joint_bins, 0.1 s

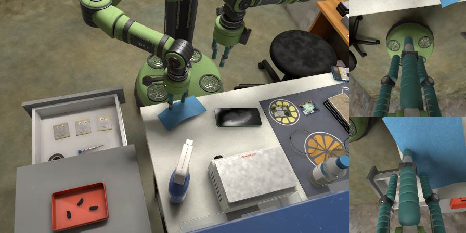R joints 91 42 -96 92 91 -86 -61, 509 -199 275, -1 -1 -100, 93 36 -2, 46. L joints 98 7 -82 83 97 -101 98, 457 -35 396, 0 1 -100, 36 -93 -1, 32. Torso joints 561. Camera 1010 -369 1051, -48 17 -86, 25 97 5

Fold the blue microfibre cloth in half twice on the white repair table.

128 126 128 124 128 128 127 115 128 128 128 128 128 128 128 81 128
